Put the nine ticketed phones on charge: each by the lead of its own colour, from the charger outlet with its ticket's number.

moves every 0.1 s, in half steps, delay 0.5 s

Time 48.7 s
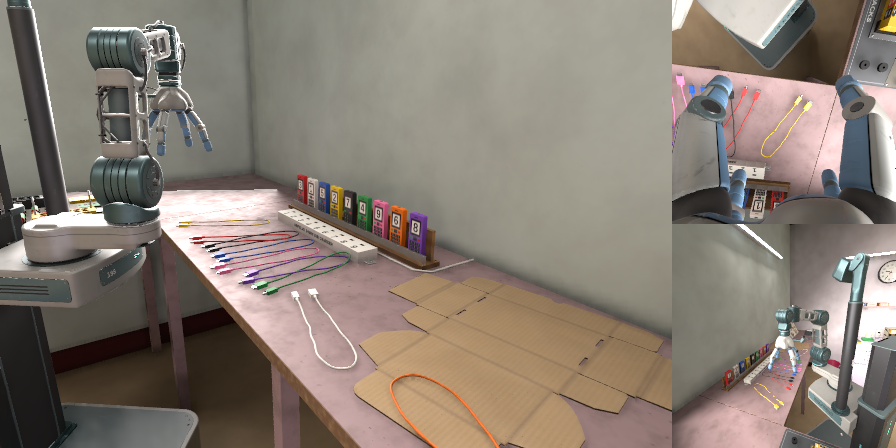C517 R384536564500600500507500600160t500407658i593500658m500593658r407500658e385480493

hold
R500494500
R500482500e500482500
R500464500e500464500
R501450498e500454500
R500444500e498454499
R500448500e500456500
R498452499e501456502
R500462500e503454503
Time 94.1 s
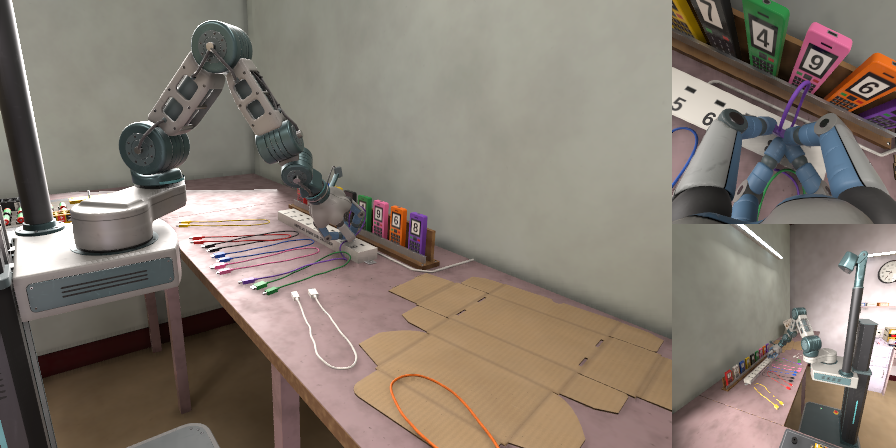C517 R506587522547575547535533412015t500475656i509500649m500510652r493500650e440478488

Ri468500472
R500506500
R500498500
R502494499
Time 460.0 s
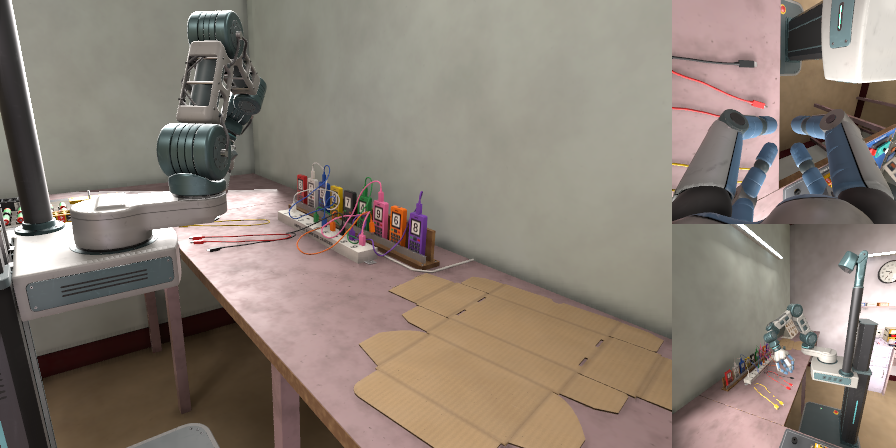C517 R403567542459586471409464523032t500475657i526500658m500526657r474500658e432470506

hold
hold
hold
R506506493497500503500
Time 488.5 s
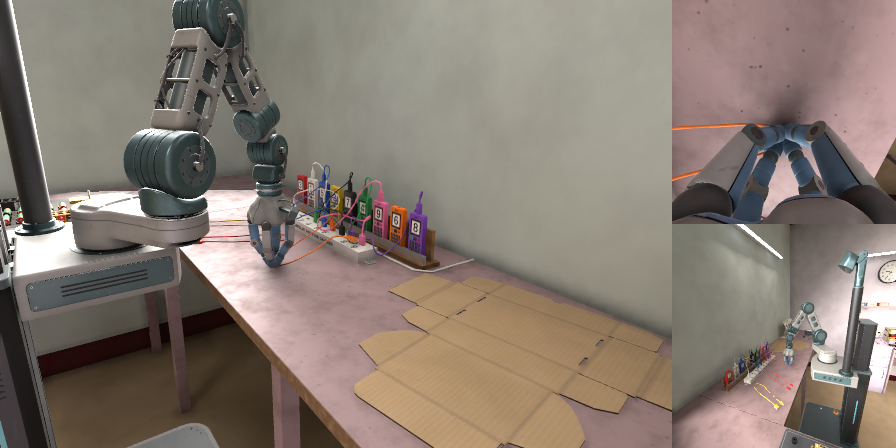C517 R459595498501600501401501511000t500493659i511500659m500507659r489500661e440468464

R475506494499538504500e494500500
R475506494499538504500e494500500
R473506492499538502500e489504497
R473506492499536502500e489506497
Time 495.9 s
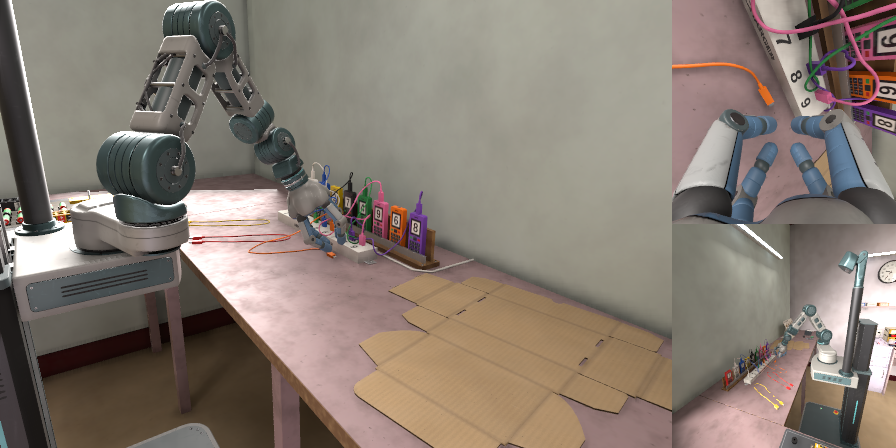C517 R494584503550587505568465436032t500475658i525500657m500526657r475500657e436473463

R489500507500536500500
R489500507500536500500
R491500508500536500500
R491502508500538500500
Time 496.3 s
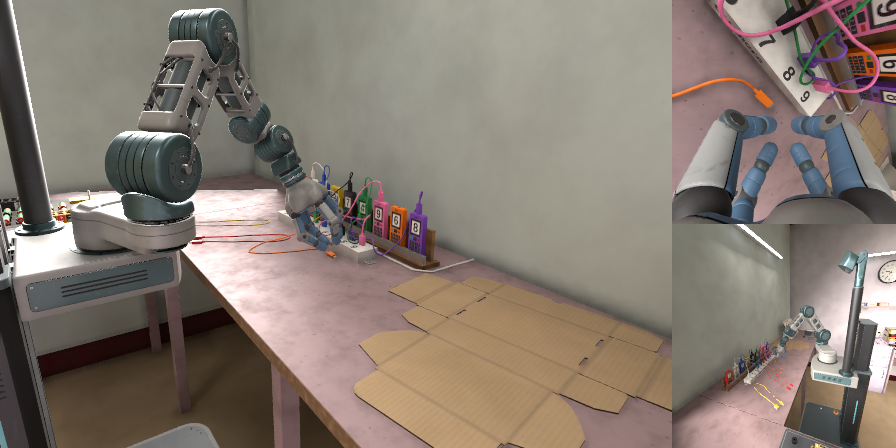C517 R492584505549587493549465420032t500475658i525500657m500526657r475500657e436475470

R489500507500538500500
R489500507500536500500
R489500507500536500500
R492500506500536500500e510524524
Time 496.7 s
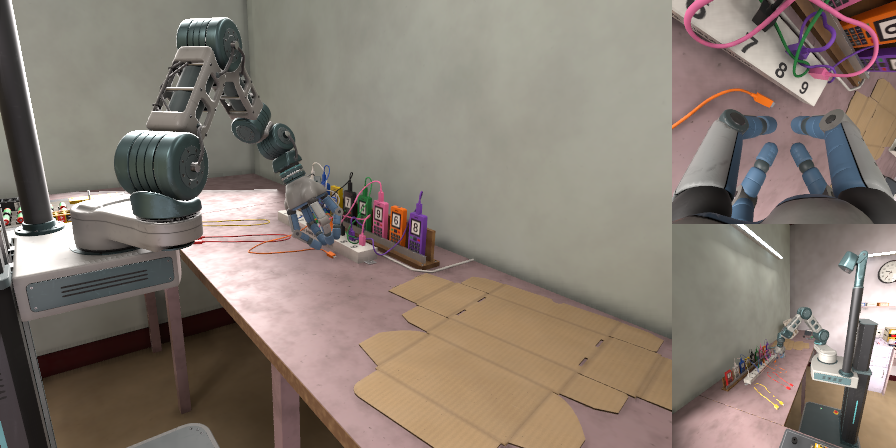C517 R490584506545587479525465410032t500475658i525500657m500526657r475500657e437478477

R492500506500532500500
R493500504500524500500
R496500505500514500500
hold
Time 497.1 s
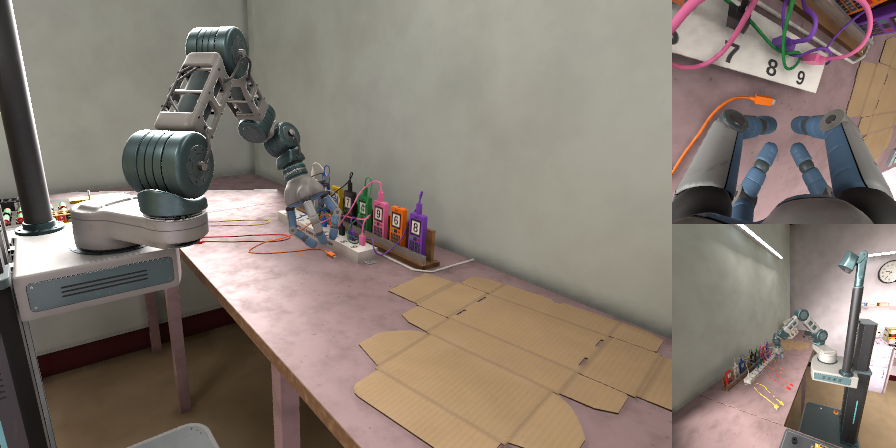C517 R488584507538587468500465406032t500475658i525500657m500526657r475500657e438481483

R500500500500502500500
hold
hold
R503504505494500498500
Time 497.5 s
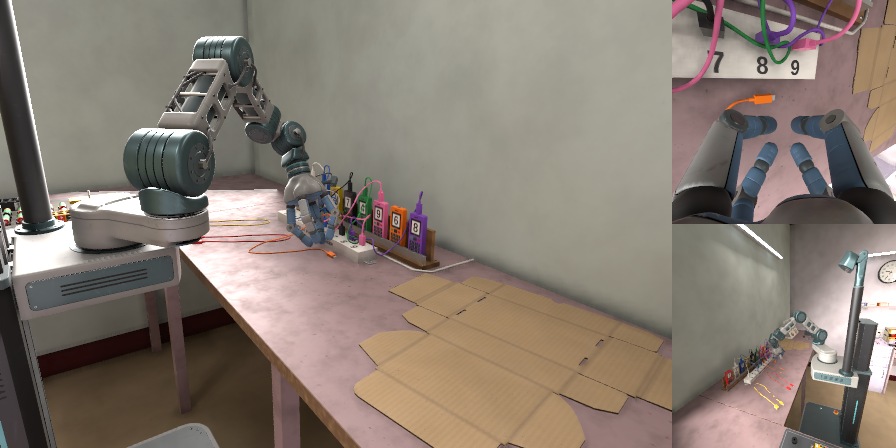C517 R486584508529587460478465409032t500475658i525500657m500526657r475500657e440484488

R510508509490500493500
R518514518481500486500
R524518524474500482500
R525522528470500481500
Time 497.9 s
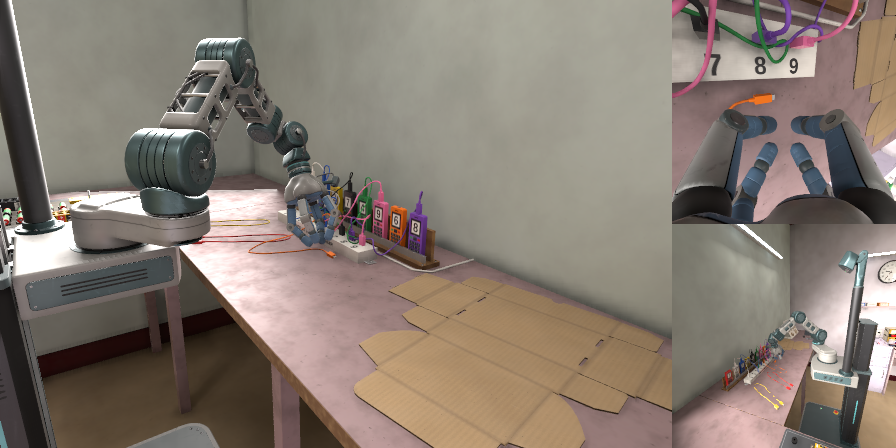C517 R486584508528587459475465410032t500475658i525500657m500526657r475500657e441485488

R523524528470498481500
R517522520477498485500
R511522512486498490500
R509530505t500493502
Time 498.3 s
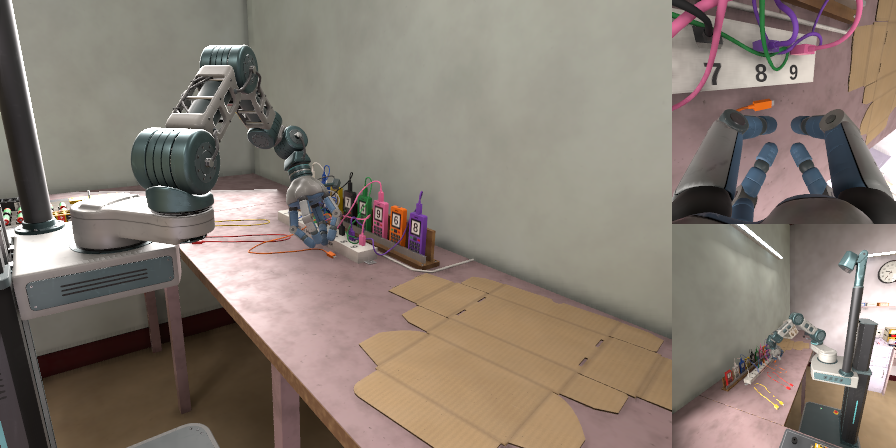C517 R488586510532582453473460412032t500475658i525500657m500526657r475500657e441489496

R508536500t500488504
R509536498t500483505
R507536498t500479506
R509536498t500476507
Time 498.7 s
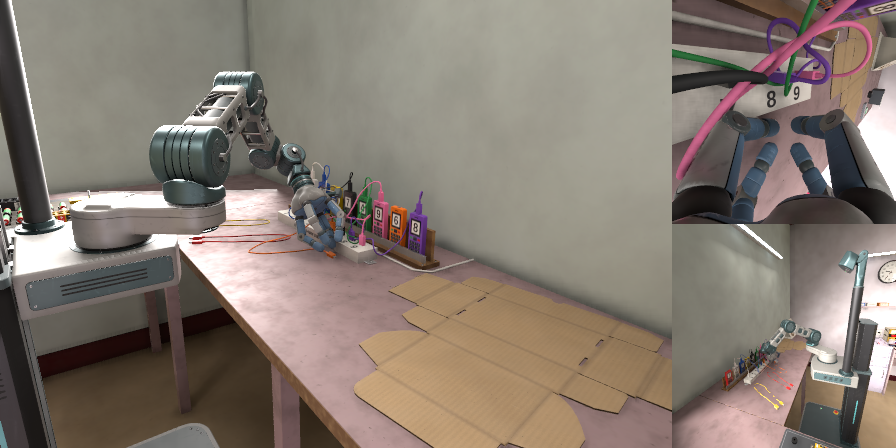C517 R492589515541567439467448421025t500481656i525500657m500526657r475500657e441501516

Rt500473508
R509534498t500470509
Rt500468509
R511534499482500505500t500466508
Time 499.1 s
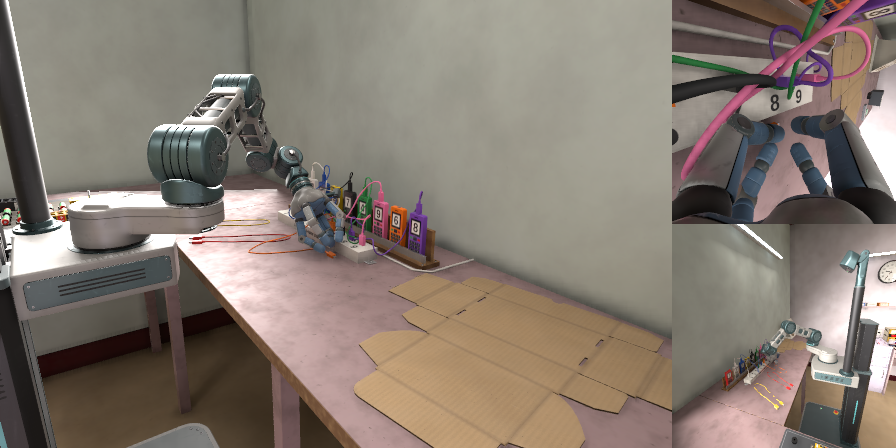C517 R492590515544568441466452419018t500488653i525500657m500526657r475500657e440502515

R513536500490500512500t500465508
R515536498499498518500t500464507
R515536498502498520500t500464507
R516534501502500520500t500465506
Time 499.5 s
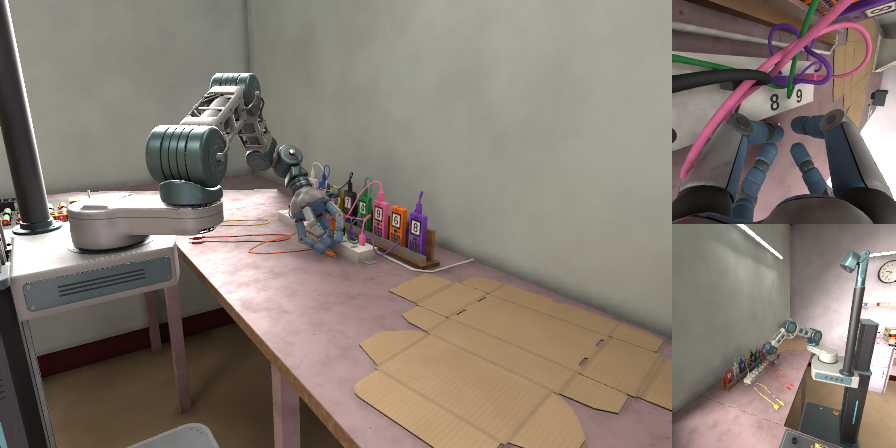C517 R492590515544569443466454418020t500486653i525500657m500526657r475500657e440501514

R515532505498500514500t500467506
hold
Rt500469506
hold
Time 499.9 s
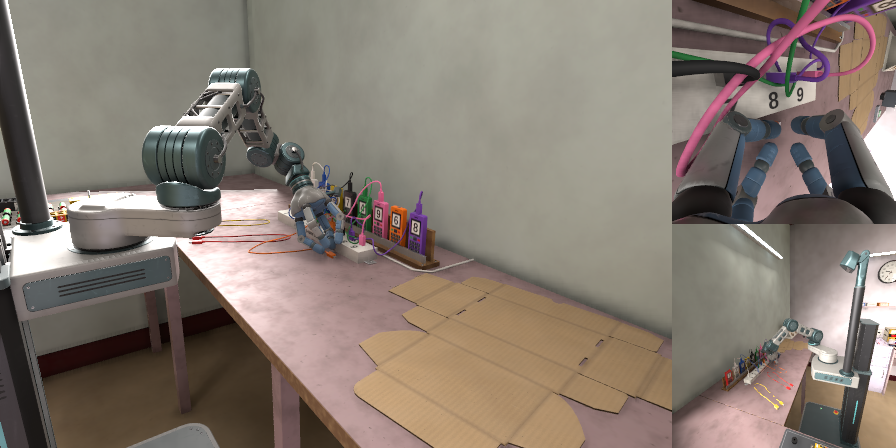C517 R492591514541574447469457415026t500480655i525500657m500526657r475500657e441498508

Rt500488505i494500500m500495500r506500500
Rt500498501i498500499m500499499r502500499
Rt500502499i495500498m500495498r505500498
Rt500499500i495500498m500495498r505500498
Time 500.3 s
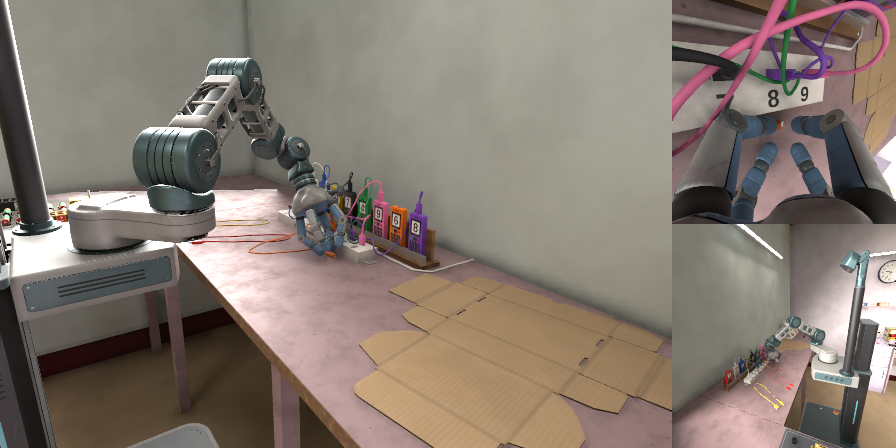C517 R492591513536582455473463411031t500475657i525500657m500526657r475500657e443494500

Rm500495499
R509524497486504504500
Rt500491505
Ri499500500r501500500
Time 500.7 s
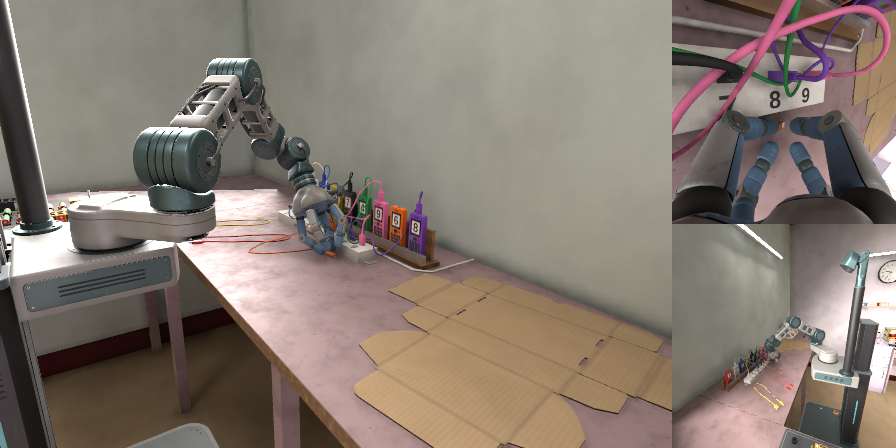C517 R492592514537582455473463411023t500480656i522500657m500523657r478500657e443494501

R509524492t500491505i499500500m500499500r501500500
Ri499500500r501500500
Ri499500500m500499500r501500500
Ri499500500m500499500r501500500
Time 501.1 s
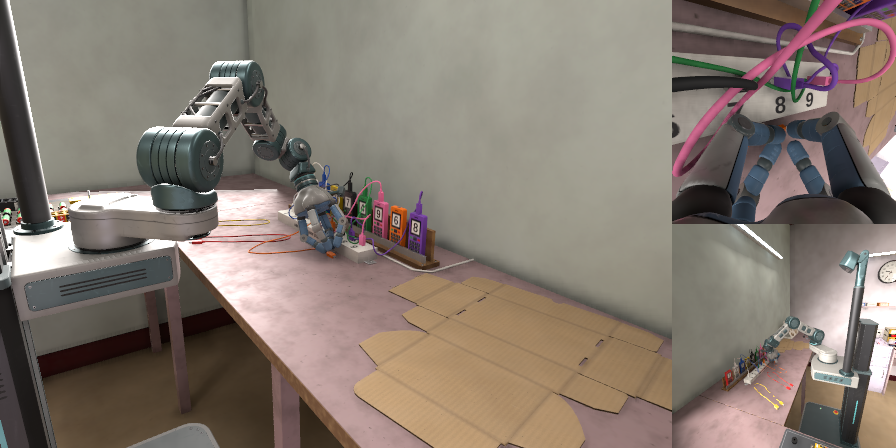C517 R493592515536581454473462412010t500490651i518500655m500519655r482500655e444495503

Ri499500500r501500500
Rt500491504i499500500m500499500r501500500
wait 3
Rt500492505
hold
Ri499500500r501500500
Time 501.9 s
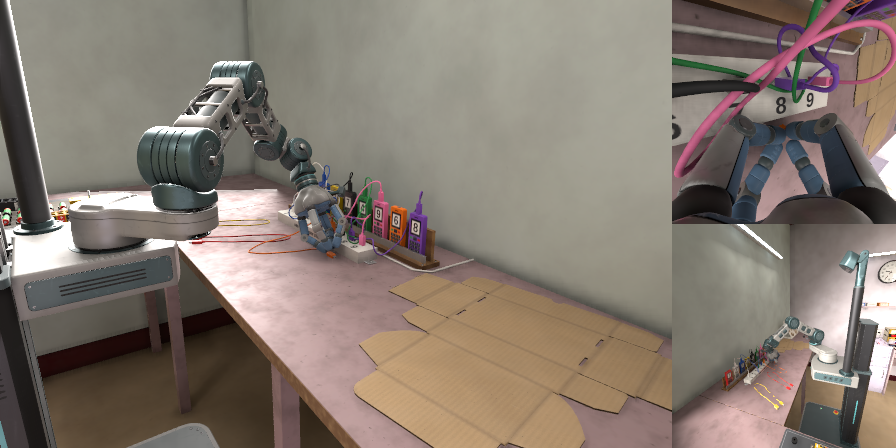C517 R493592516536581454473461412006t500491652i516500655m500516655r484500655e444495503

R509522490t500492504m500499500
Ri498500500r502500500
hold
Rt500493504m500499500
Rm500499500
hold
Ri498500499m500499500r502500499
Rm500499500
Rt500493503m500499500
hold
Ri498500500
Rt500493504
hold
hold
Ri498500499m500499500r503500499
Rt500494503r503500500
hold
hold
Ri497500499m500499500
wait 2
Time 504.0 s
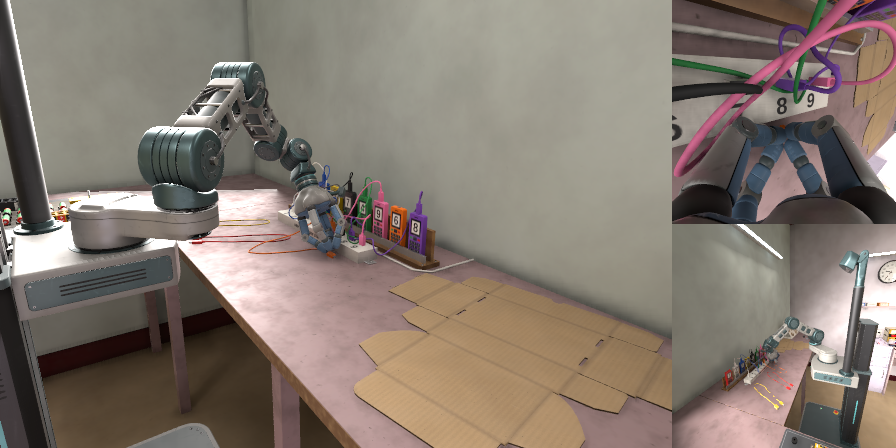C517 R493592516536581453473461412003t500492653i514500656m500514655r486500656e444496503

R506516487493502504500t500498501i491500495m500493496r509500495
R503506484498502508500t500505497i481500489m500483490r519500489
R499490481505504510500t500510494i474500483m500476485r526500483
R491472481513504512500
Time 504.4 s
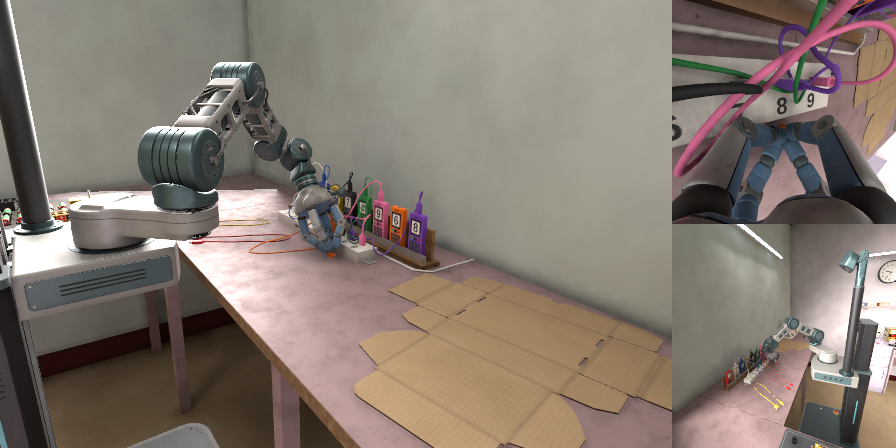C517 R493592516536581453473461412002t500492653i514500656m500513655r487500656e444496503

R484458483517500513500
R484458483518500516500t500495505i500500502m500503504r500500502
R489470486515500513500i501500503
R494482492510500507500t500496504i500500502m500502503
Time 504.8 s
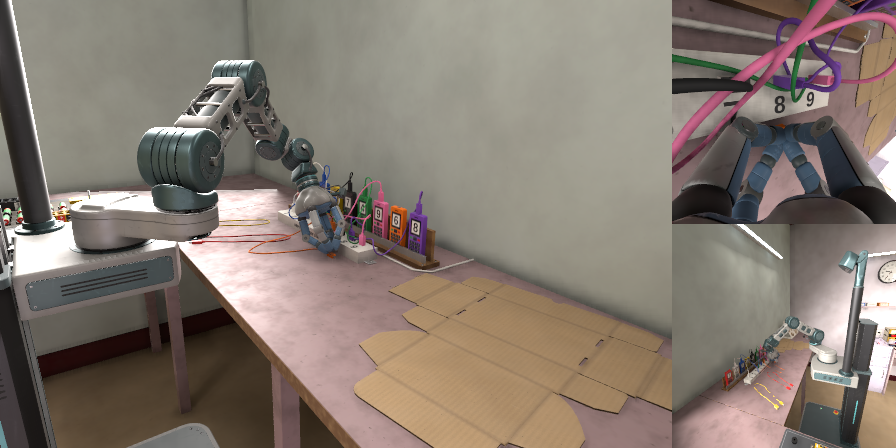C517 R493593514533583454475461411000t500492653i511500655m500509654r489500655e444495501

R497492497505500504500t500501502i496500500m500498501r505500500
Rt500503500i494500499m500496500r506500499
Rt500504500i494500499m500495500r506500499
Rt500503499i494500497m500496498r506500497
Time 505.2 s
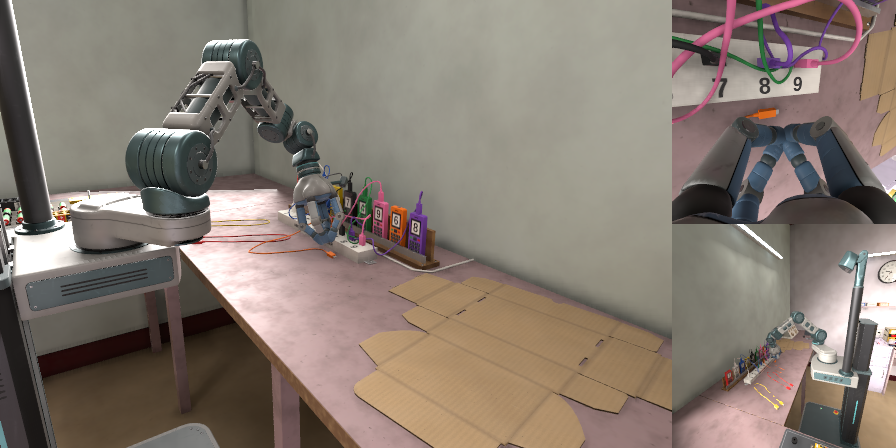C517 R490585511524590465477470407000t500491655i513500657m500510656r487500657e444486488

R498502501501500502500t500504498i492500496m500494497r508500496
R491506510508500507500t500504498m500493496r509500496
R483512520516496511500t500504498
R475518528523494515500r508500496
R469522534527492521500
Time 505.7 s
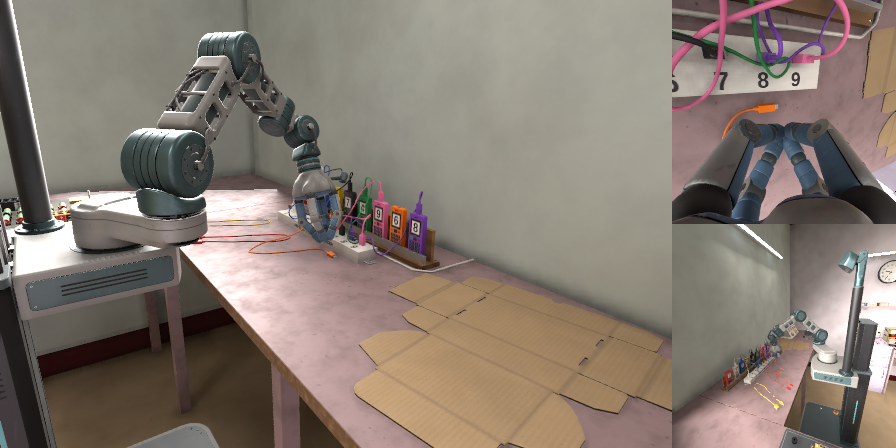C517 R489583510522592468478473406002t500490658i512500659m500511659r488500659e444483483

R466522538530492524500m500494497
R466522538531492522500e513510471
R474522530522494517500e509512478
R484522518515496513500
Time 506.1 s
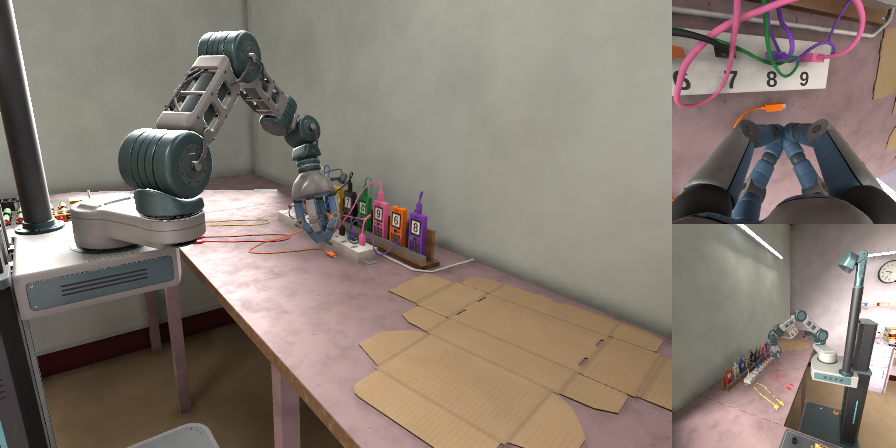C517 R487584513519595473480477405001t500490658i512500659m500510658r488500659e444483481

R493522508t500503498
R498522501r507500496
R492516493502498501500i493500496
R484510485500496500500t500506496i488500493m500490494r512500493
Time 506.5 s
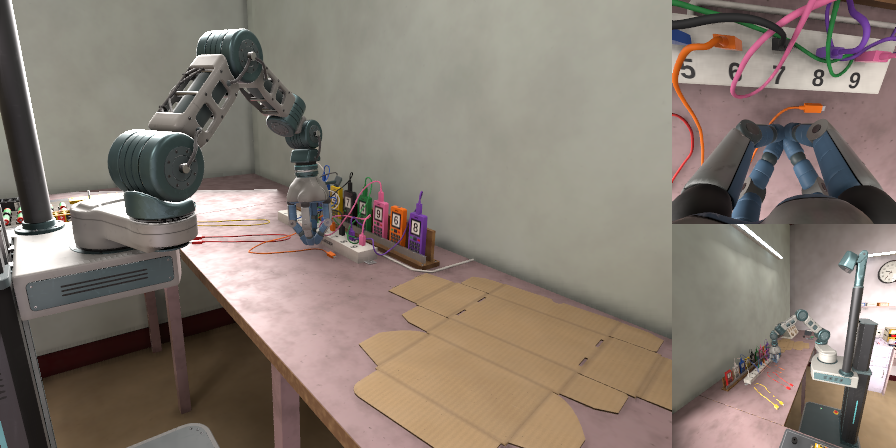C517 R480589521505600493488494401001t500490658i512500659m500510658r488500659e446483475

R474506475500492500500t500514492i477500486m500479487r523500486
R469504472500490500500t500520488i468500478m500470479r532500478
R467504471500490500500
R467504471500490500500
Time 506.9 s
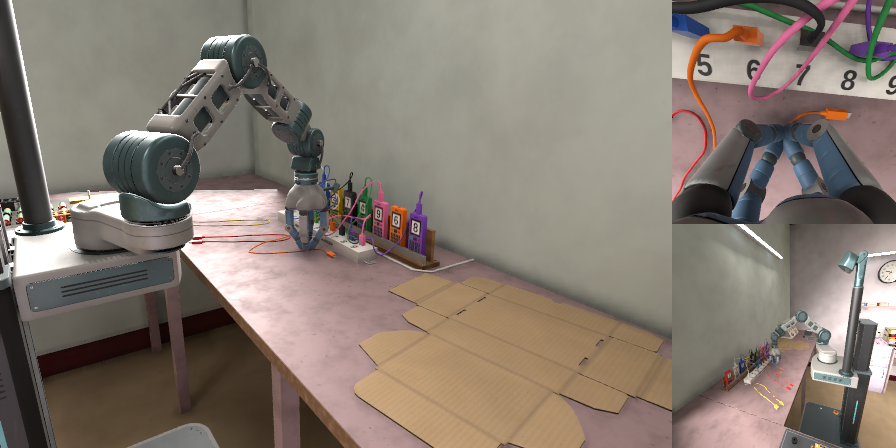C517 R478594523500600500490500401001t500490657i512500659m500510658r488500659e448485474

R467504469498490501500r531500479
R467504469498490501500
R467504469498490499500
R469500472500490500500
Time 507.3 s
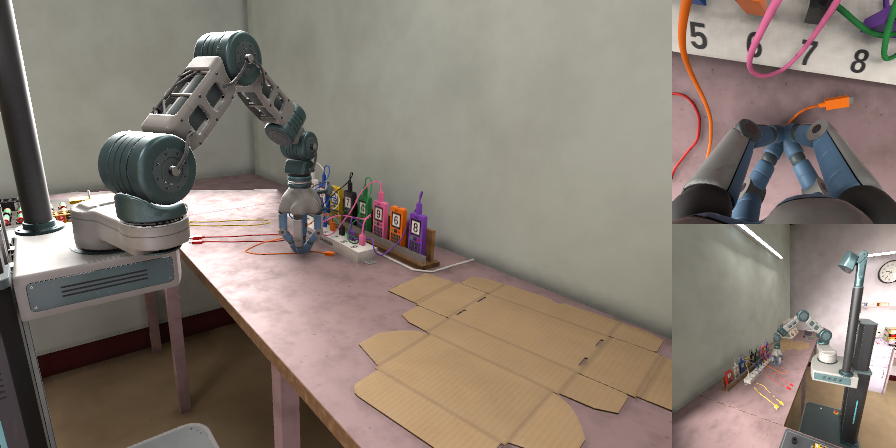C517 R473595519500600501495501400000t500491656i510500658m500509657r490500658e445483471

R475486478499492502500
R485470487
R495462494
R499464498
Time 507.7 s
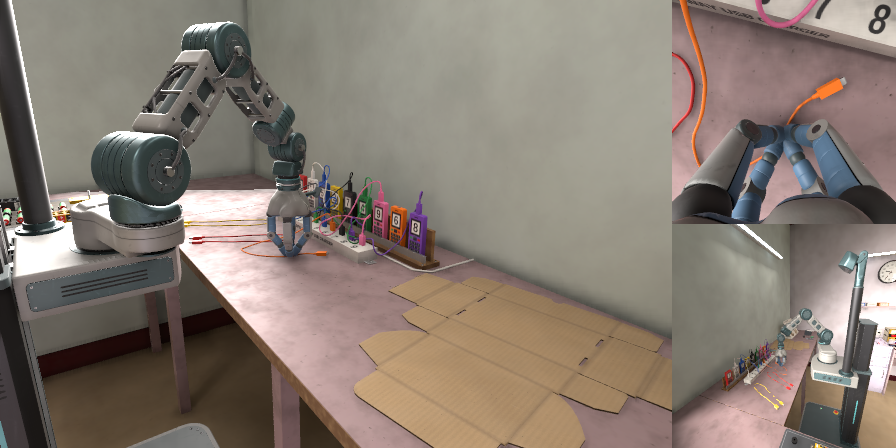C517 R467595514500600501502501400000t500492656i510500658m500509657r490500658e441480467

R500478500
Rt500516490i473500481m500474482r528500481
Rt500510494i481500489m500483489r519500488
Rt500504498i491500495m500492496r510500495
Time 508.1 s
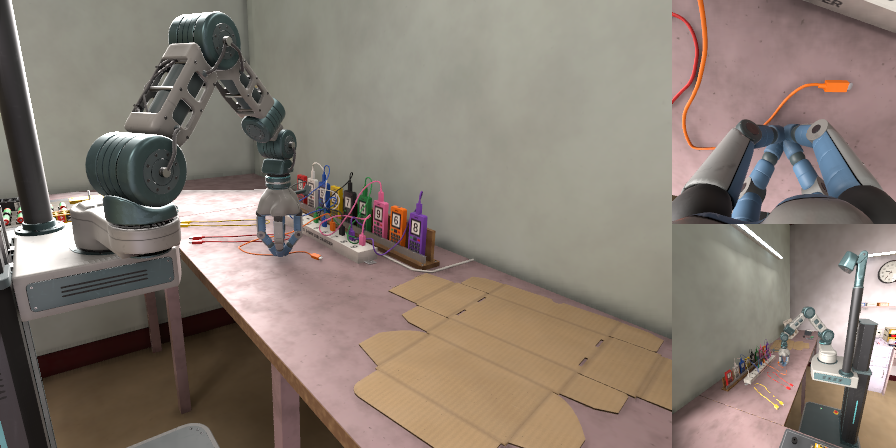C517 R462592509500600501507501400000t500492656i510500658m500509657r490500658e437477463

Rt500501499i495500497m500497498r505500497
R506500500497502495500t500497500i500500498m500502499r500500498
R512500502492506491500t500489500i509500499m500511499r491500499
R522502503486512485500t500484500i515500499m500516499r485500499
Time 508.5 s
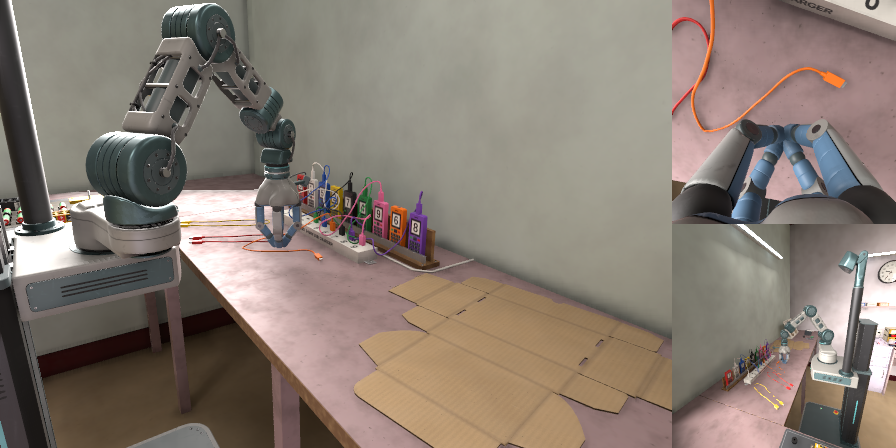C517 R462587509500600501507501400000t500492656i510500658m500509657r490500658e436474461

R530504503481516480500t500486501m500515500r486500500e496518541
R534504504477518479500r491500500e498524549
R536502505473518477500i503500500m500504500
R540504506471518477500m500501500
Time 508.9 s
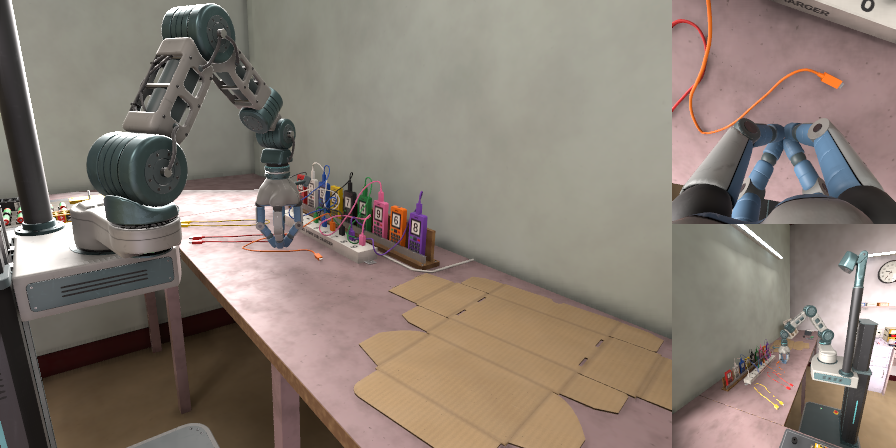C517 R463587509502600499506499400003t500489657i513500658m500511657r488500658e436474461

R539506508471520477500m500499500
R539506508471520477500
R540506506471518479500t500501500i499500500r501500500
R539506508472518481500
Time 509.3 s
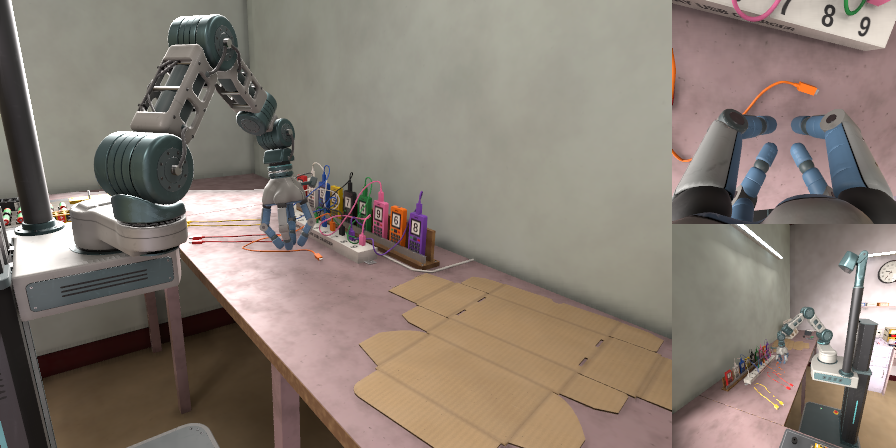C517 R469587509514598484493485401033t500474658i526500657m500526657r474500658e436477469

R536506507474518484500
R526504504477514487500
R518504503484508491500
hold
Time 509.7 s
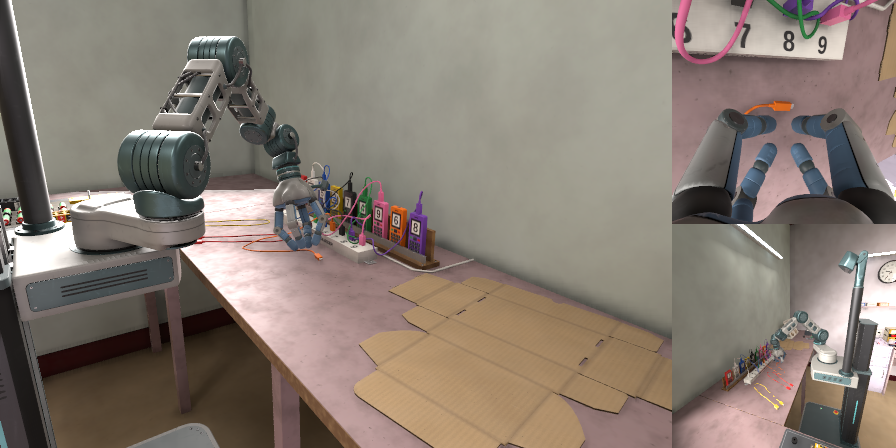C517 R478588510525589462476468408033t500474658i526500657m500526657r473500658e438485485

hold
hold
hold
R500502500
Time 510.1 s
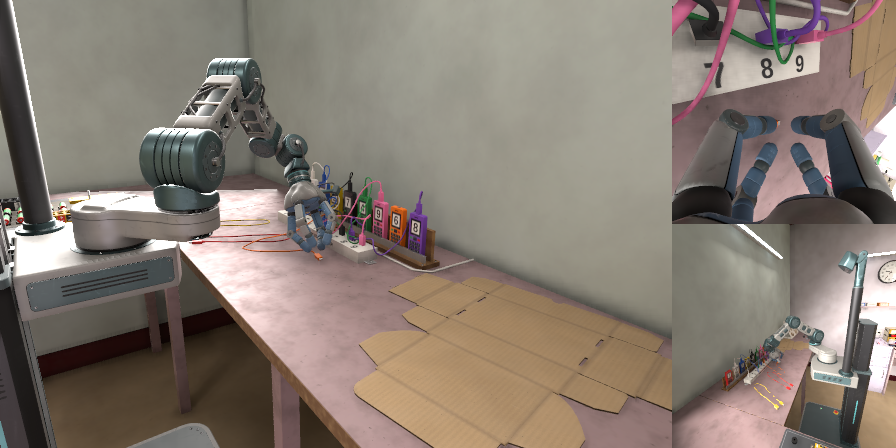C517 R485589511528578444462456419032t500474658i526500657m500526657r474500657e441493502

R500506500
R500514500
R500518500
R500520500
R500518500
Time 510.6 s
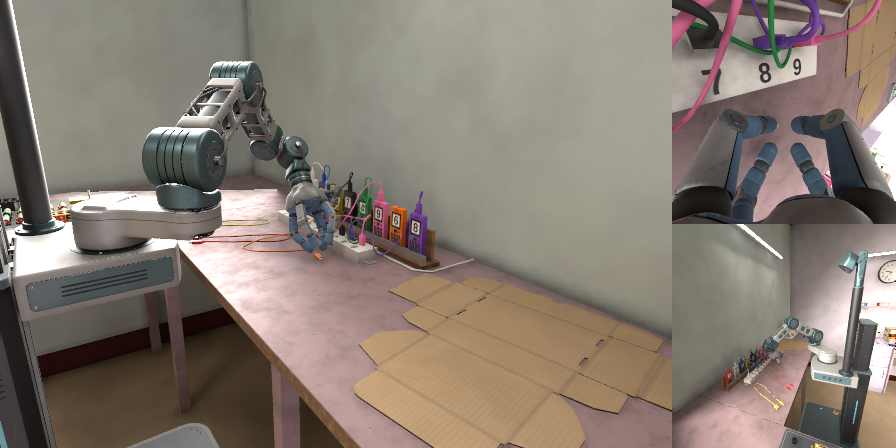C517 R486589511528577443461455420032t500474658i526500657m500526657r474500657e442495505

R500516500
R501512498500500500500
R501512498t500497501
Rt500496502r495500502
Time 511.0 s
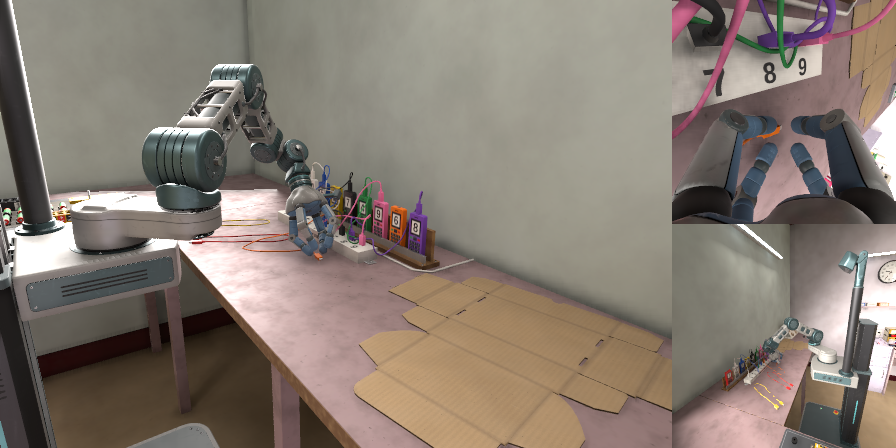C517 R486591511528577443461455420032t500474658i526500657m500526657r474500657e442497506

Rt500494502
Rr493500503
Rt500501502i495500500m500495500r500500502
Rt500498502i499500500m500499500r497500502
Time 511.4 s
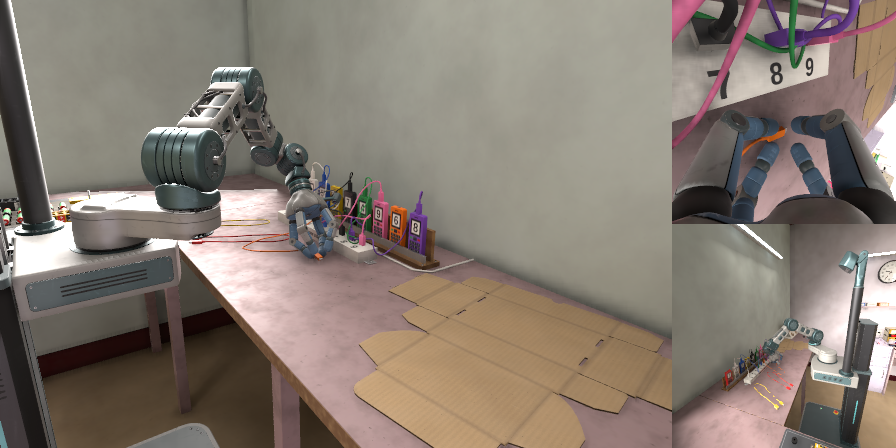C517 R485594511529577443461455420029t500478656i526500657m500526657r478500656e442498506

Rt500499500i496500498m500496498r501500500
Rt500498500m500498499
Rt500500501i496500499m500496499r502500500
R501506496r501500501
hold
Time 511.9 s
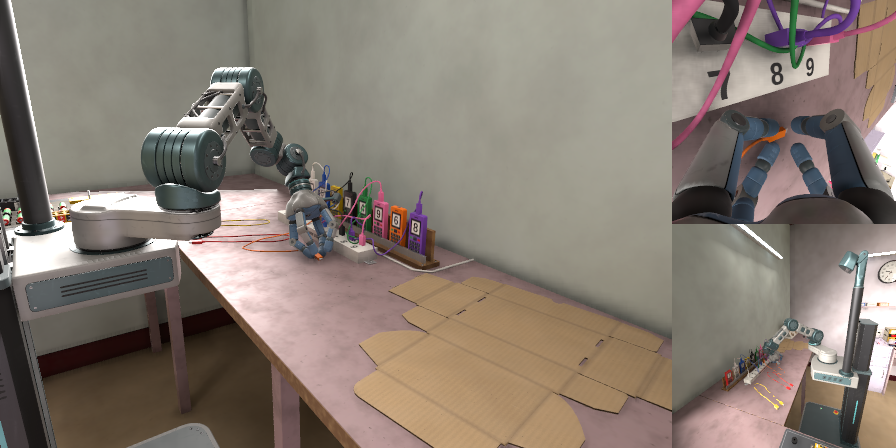C517 R485594511529577443460456420027t500479656i525500657m500525657r479500656e442498506

hold
R502502494
R500498494499500502500
R500490494503500503500
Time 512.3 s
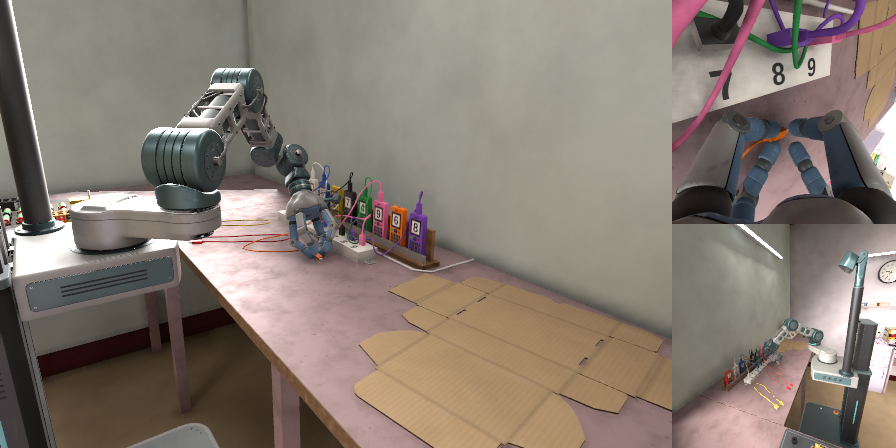C517 R485594511529577443461456419021t500481655i521500656m500521656r481500655e442498506

R498480493505500504500t500501500i498500500m500499500r503500499
R495470494507498504500
R493468496509496505500
R491470495509490505500t500503501i499500502m500499502r501500502
R489476497507482504500i498500502r501500502
